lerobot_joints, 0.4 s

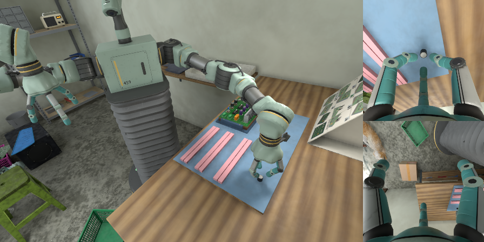R joints 111 59 -75 122 -119 144 104, 355 -283 318, 0 0 -100, 0 100 0, 142, tips 0 -82 147, 71 41 147, -71 41 147. L joints 82 27 -80 34 -133 106 16, 660 350 63, -1 0 -100, 73 68 -1, 30, tips 0 23 147, 20 -11 147, -20 -11 146. Torso joints 337. Base. Camera 996 19 624, -79 16 -59, 28 95 -12
{"right_j1.pos": 110.6, "right_j2.pos": 58.6, "right_j3.pos": -74.7, "right_j4.pos": 122.3, "right_j5.pos": -118.6, "right_j6.pos": 143.6, "right_j7.pos": 103.8, "right_grip.pos": 100, "right_thumb_x.pos": 0.0, "right_thumb_y.pos": -81.8, "right_thumb_z.pos": 146.7, "right_index_x.pos": 70.7, "right_index_y.pos": 40.8, "right_index_z.pos": 146.7, "right_middle_x.pos": -70.7, "right_middle_y.pos": 40.8, "right_middle_z.pos": 146.7, "left_j1.pos": 82.0, "left_j2.pos": 26.7, "left_j3.pos": -80.1, "left_j4.pos": 33.6, "left_j5.pos": -132.6, "left_j6.pos": 106.2, "left_j7.pos": 15.9, "left_grip.pos": 21, "left_thumb_x.pos": 0.0, "left_thumb_y.pos": 23.2, "left_thumb_z.pos": 146.9, "left_index_x.pos": 19.7, "left_index_y.pos": -11.4, "left_index_z.pos": 146.5, "left_middle_x.pos": -19.9, "left_middle_y.pos": -11.4, "left_middle_z.pos": 146.1, "t1.pos": 337.2, "forward.pos": 0.0, "left.pos": 0.0, "turn_left.pos": 0.0}

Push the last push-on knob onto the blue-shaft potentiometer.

{"right_j1.pos": 110.6, "right_j2.pos": 58.6, "right_j3.pos": -74.7, "right_j4.pos": 122.3, "right_j5.pos": -118.6, "right_j6.pos": 143.6, "right_j7.pos": 103.7, "right_grip.pos": 100, "right_thumb_x.pos": 0.0, "right_thumb_y.pos": -81.8, "right_thumb_z.pos": 146.7, "right_index_x.pos": 70.7, "right_index_y.pos": 40.8, "right_index_z.pos": 146.8, "right_middle_x.pos": -70.7, "right_middle_y.pos": 40.8, "right_middle_z.pos": 146.8, "left_j1.pos": 80.8, "left_j2.pos": 26.3, "left_j3.pos": -79.6, "left_j4.pos": 32.8, "left_j5.pos": -132.5, "left_j6.pos": 104.3, "left_j7.pos": 16.5, "left_grip.pos": 21, "left_thumb_x.pos": 0.0, "left_thumb_y.pos": 23.1, "left_thumb_z.pos": 147.0, "left_index_x.pos": 19.2, "left_index_y.pos": -10.9, "left_index_z.pos": 146.4, "left_middle_x.pos": -19.4, "left_middle_y.pos": -11.0, "left_middle_z.pos": 146.1, "t1.pos": 337.2, "forward.pos": 0.2, "left.pos": 0.0, "turn_left.pos": 0.0}
